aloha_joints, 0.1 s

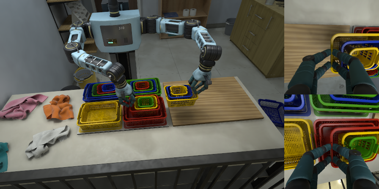R joints 89 3 -90 58 95 -80 -35, 548 54 129, 1 19 -98, 1 98 19, 0, tips 19 -6 129, 19 7 130, -19 7 130, -19 -6 130. L joints 100 57 -96 63 -78 93 -84, 550 416 187, 0 -14 -99, -1 -99 14, 0, tips 19 7 130, 19 -7 130, -19 -7 130, -19 7 130. Torso joints 670. Base. Camera 1191 114 806, -72 2 -70, 7 100 -5
[1.738, 0.988, -1.675, 1.097, -1.368, 1.630, -1.461, 0.00, 0.019, 0.007, 0.130, 0.019, -0.007, 0.130, -0.019, -0.007, 0.130, -0.019, 0.007, 0.130, 1.548, 0.051, -1.572, 1.009, 1.656, -1.395, -0.611, 0.00, 0.019, -0.006, 0.129, 0.019, 0.007, 0.130, -0.019, 0.007, 0.130, -0.019, -0.006, 0.130, 0.670, 0.000, 0.000, 0.000]

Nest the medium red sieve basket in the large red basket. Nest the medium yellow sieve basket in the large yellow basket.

[1.738, 0.989, -1.674, 1.098, -1.365, 1.630, -1.462, 0.00, 0.019, -0.015, 0.117, 0.019, 0.025, 0.107, -0.019, 0.025, 0.108, -0.019, -0.025, 0.107, 1.507, -0.015, -1.618, 0.932, 1.610, -1.390, -0.617, 0.00, 0.019, 0.012, 0.118, 0.019, -0.025, 0.106, -0.019, -0.026, 0.106, -0.019, 0.025, 0.108, 0.670, 0.000, 0.000, 0.000]
